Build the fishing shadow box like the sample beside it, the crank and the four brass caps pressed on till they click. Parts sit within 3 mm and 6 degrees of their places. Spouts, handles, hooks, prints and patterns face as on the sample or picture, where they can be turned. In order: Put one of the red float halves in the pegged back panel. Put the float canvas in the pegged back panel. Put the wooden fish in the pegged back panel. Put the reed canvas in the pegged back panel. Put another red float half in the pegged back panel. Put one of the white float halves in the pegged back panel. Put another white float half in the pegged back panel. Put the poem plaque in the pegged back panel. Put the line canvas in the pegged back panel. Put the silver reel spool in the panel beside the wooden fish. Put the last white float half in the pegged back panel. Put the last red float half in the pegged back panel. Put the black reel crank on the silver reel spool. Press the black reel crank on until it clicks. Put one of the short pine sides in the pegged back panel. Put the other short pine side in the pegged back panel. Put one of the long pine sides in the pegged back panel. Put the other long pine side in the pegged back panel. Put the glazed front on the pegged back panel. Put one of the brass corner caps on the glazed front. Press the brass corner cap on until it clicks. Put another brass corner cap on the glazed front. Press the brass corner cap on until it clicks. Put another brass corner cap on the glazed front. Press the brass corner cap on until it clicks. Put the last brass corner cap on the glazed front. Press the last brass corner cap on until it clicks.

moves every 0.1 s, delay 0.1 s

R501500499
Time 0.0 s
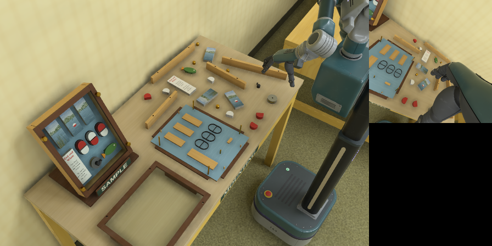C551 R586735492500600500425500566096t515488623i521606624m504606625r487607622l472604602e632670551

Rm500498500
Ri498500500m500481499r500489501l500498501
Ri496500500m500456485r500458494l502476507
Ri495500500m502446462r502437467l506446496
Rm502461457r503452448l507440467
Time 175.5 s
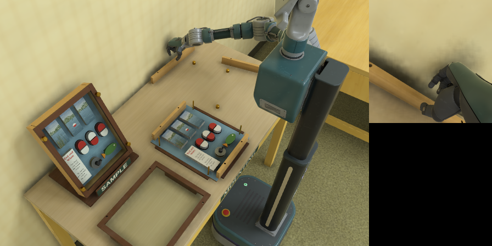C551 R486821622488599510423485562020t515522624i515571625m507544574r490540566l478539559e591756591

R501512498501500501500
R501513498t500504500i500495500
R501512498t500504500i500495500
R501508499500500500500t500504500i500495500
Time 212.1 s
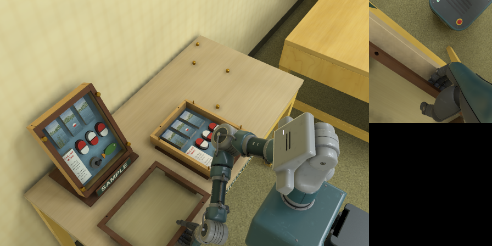C551 R497827386425539553532592477033t515523624i521571625m504571625r488572622l473574609e539763438

R500498499t500504500i500496500r500495500
Rt500503500i500495500m500495500l500501500
Rt500503500i500495500m500495500r500501500l500501500
R500498499t500503500i500495500m500498500r500501500
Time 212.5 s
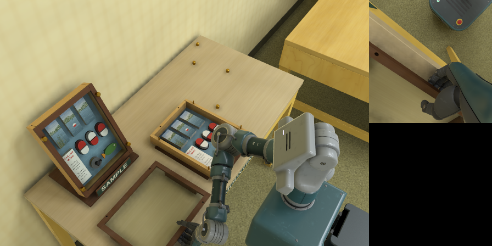C551 R497826386425539553532592477023t515527624i521566625m504566625r488567622l472571609e539762438

Rt500503500i500501500m500501500
R500498499t500503500
R500498499t500503500
Rt500503501
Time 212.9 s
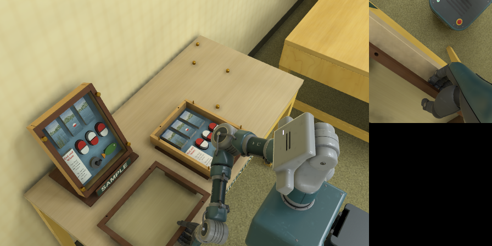C551 R497826386425539553532592477020t515531624i521566626m504566626r488568622l472571609e539762439

R501498498t500503501
R501498498t500504500
R500498498t499506500
R500498499t499506500
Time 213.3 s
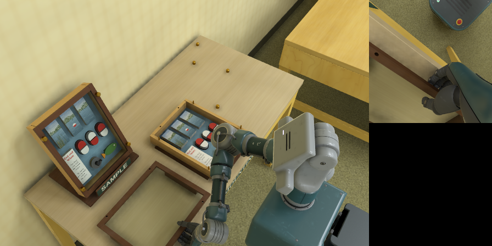C551 R498825386425539553532592477016t516535625i521567626m504567626r488568622l472571609e539762439

R500498499t500505500
Rt500502499i500498499m500498499r500499500
R501499499502500503500t502515493i499490497m500494498r500497499l500499500
R501499498505500506500t505534481i499479493m501488496r500495498l500498500
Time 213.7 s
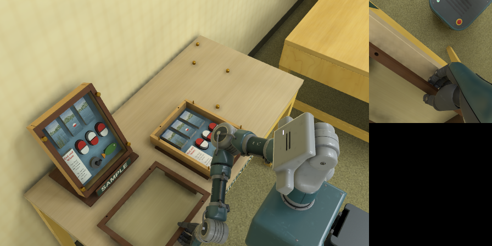C551 R497825386425539553532592477009t515541624i521566625m504566625r488568622l472571609e539762438

R502499497507500510500t509547465i499470487m501483493r500492498l500497500
R502499497508500512500t509548460i499468484m501482491r501492498l500496499e502514490
R502498497509500513500t509546461l500496499e508520490
R502498498510500514500r501492498e512523489
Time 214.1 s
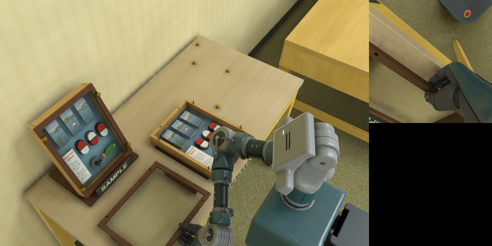C551 R498824386421523556519597487003t515546622i520564625m505564625r488565621l472568609e539767435

R501497498510500515500i499468484m500482492e512522489
R501497498510500515500l500497500e512520489
R501496498510500515500e512519490
R502495498510500515500e513517490
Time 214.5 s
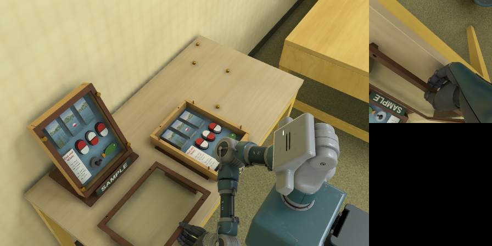C551 R498822386418500558500600501003t516545623i522563624m504563624r488563621l472564608e544775430

R502494498509500514500t509548459i498470485m500484493l501498500e513516491
R501492499509500514500e512514492
R500491499509500513500e512513494
R500490499508500512500i499469485m501487495r500498500l500498500e511511494
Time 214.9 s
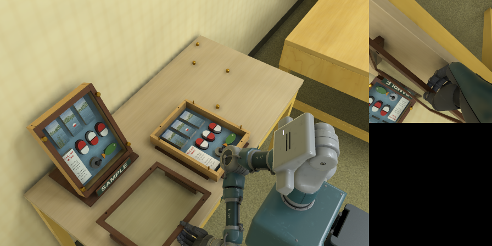C551 R498819386420478556482598513003t518544623i520563624m503561623r488560620l473562609e549781427

R500490499507500511500e509508495
R500491499507500509500t506548459r500496499e506506496
R500494499505500507500t503545462i499467483m501485493r500493498l500499500e505505497
R500496499504500505500e506505498
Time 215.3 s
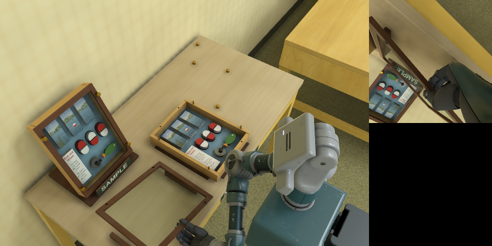C551 R498815385424463554470593521000t520548622i521564625m504561624r488559620l473560608e552784426

hold
hold
Rt502545463r501495498l500499500
R500499499501500502500
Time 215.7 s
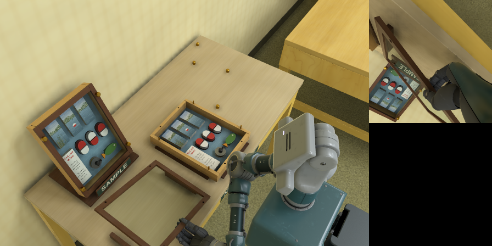C551 R498814385425461553468592523000t520547622i520564624m504560624r488557620l473560608e553785425

hold
Rt501545463i499466483l500499500
R500497499
R500492499e503500502
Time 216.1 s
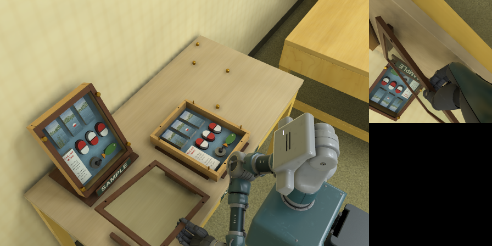C551 R498814386425460553467592523000t520547622i520563624m504560624r488556620l473559608e553785425

R500485501501502501500t500545463m501487494l500499500e507502503
R501480504501504500500e511504503
R501477511502508499500e514505503
R500477520502512498500t499545463r500494498e518506503
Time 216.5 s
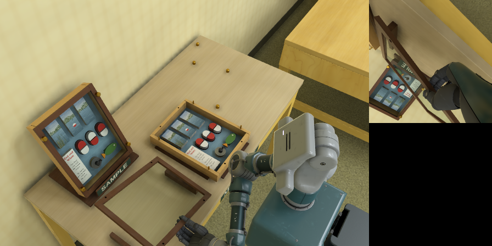C551 R499808387427461555469592524000t520547622i521563624m504560624r488557620l473558608e557786427

R499480527502515498500e521508501
R499485530502517498500e524511498
R500491531501517497500e524513493
R500495530501517497500t499545463r501493497e522514490
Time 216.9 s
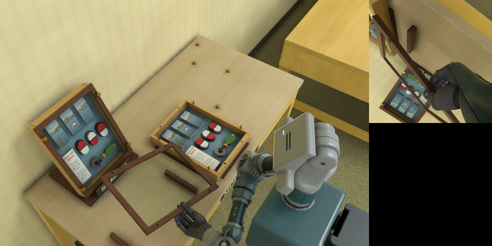C551 R499801399438463569479593531000t520547622i521563624m505560624r487556620l473558608e566790426

R499497529501517497500e519513486
R499498528501518497500e515512483
R499499527500518497500e511511481
R499499527500517497500e507510480
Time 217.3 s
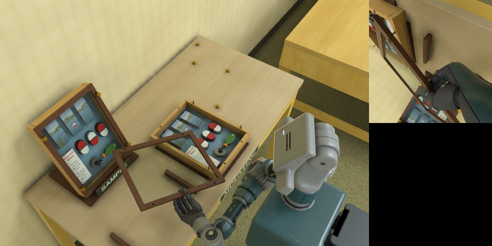C551 R499800412455467583493594534000t520547622i521563624m505560624r487556620l473558608e573795419

R498499527500517496500e504509479
R498498526500517496500e500508478
R499499526500518497500r501492497e496506478
R499499526499517497500e492505479
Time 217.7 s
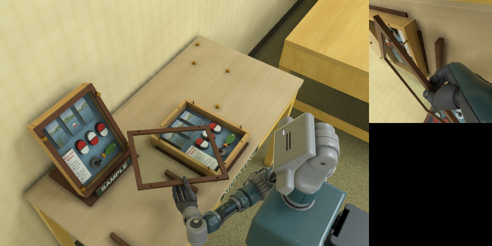C551 R499800423474470592506595532000t520547622i521563624m505560624r487556620l473558608e573798411

R499499526499517497500e489503480
R498498526499517497500e485501482
R498498527499517497500e482499484
R498498528498517497500i498467484r502492496e479497486
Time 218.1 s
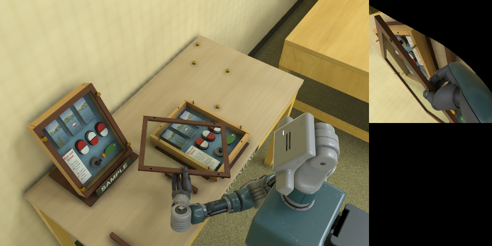C551 R499800435496474596517595526000t520547622i521563624m505560624r488555620l473558608e568799403

R499499529498517497500e477495489
R499498529498517497500e474492492
R499499530498517497500r500493497e472490496
R498498532497517498500e469487501
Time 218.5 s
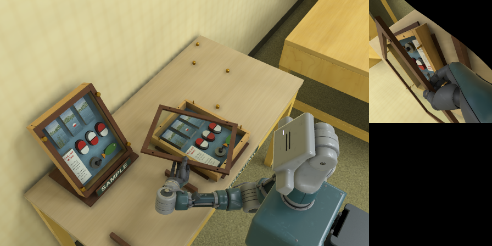C551 R500800447518478596527595517000t520547622i521563625m505560624r489555619l473558608e558796400

R498499535497517498500e468485506
R498499536497516498500e468482512
R499500535498514498500
R500501531499512498500
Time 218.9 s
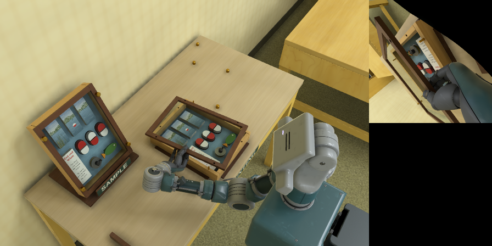C551 R500801461540482590532595504000t520547622i521563625m505560624r488555620l473558608e546790404

R500503523499508499500e484484519
R500507514e492490515
R501506506e498496509
hold
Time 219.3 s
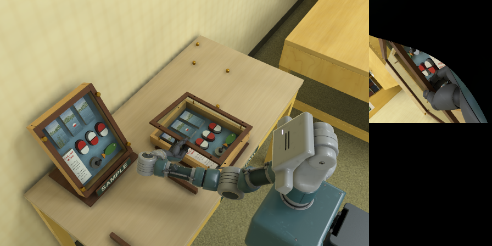C551 R500803470548484586533595499000t520546622i521563625m505559624r488555620l473558608e543785409

R501500499
hold
R501499499502500498500
Rm500488494r501492496
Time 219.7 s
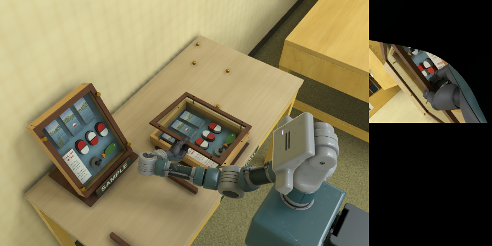C551 R500804471548484586532595499000t520546622i521563625m505559624r488555619l473557608e543786409

hold
R500498498501500499500
hold
R500499498
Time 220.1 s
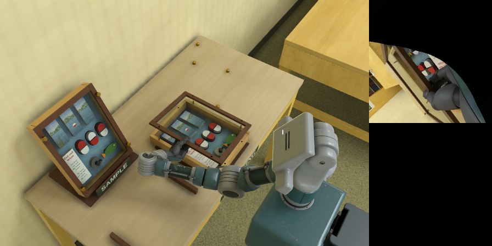C551 R500804471548483586534594500000t520546622i521563625m504559624r488555619l473557608e543785409

R500501498500500499500
R499502498e497496505
R498502498499500498500e496495507
R499501499e497496506
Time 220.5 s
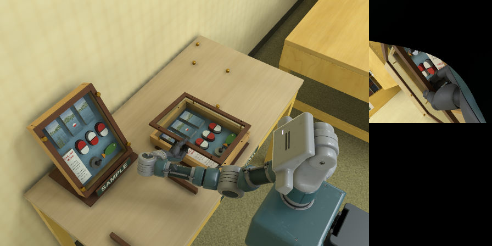C551 R500805470548484586534594498000t520546622i521563625m504559624r488555619l473557608e542785411

R500500499500501499500
hold
hold
hold
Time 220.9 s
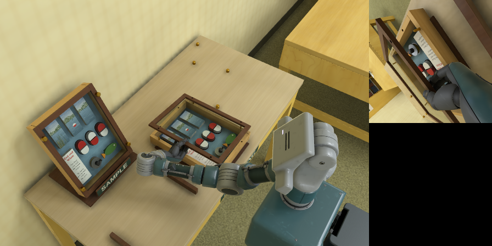C551 R500805470549485586535594497000t520546622i521563625m504559624r488554619l473557608e542784411

Rt499546462r501494497
hold
R501498498
hold
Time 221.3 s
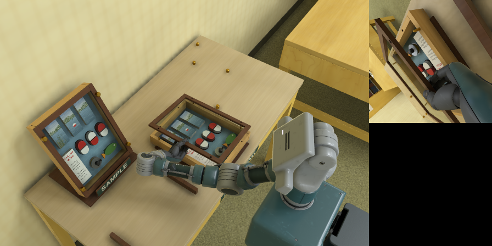C551 R500805470549485586535594497000t520546622i521563625m504559624r489555619l473557608e542784411

hold
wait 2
R500499499502501499500
Rm501489495r500495498
R500499499501502500500
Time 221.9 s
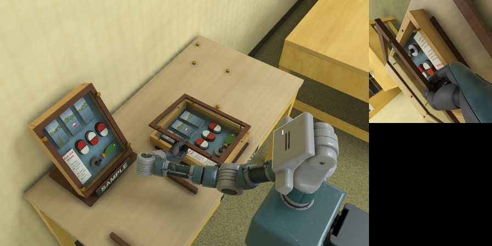C551 R499805470549485586535594497000t520546622i521563625m504559624r489555619l473557608e541784411

R501499499
hold
hold
R501499499
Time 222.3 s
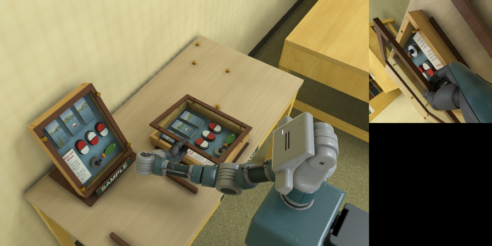C551 R500805470550485585534594496000t520546622i522563625m505560624r488555619l473557608e541784411

R501500499
R501502499
R501502498
R501502498
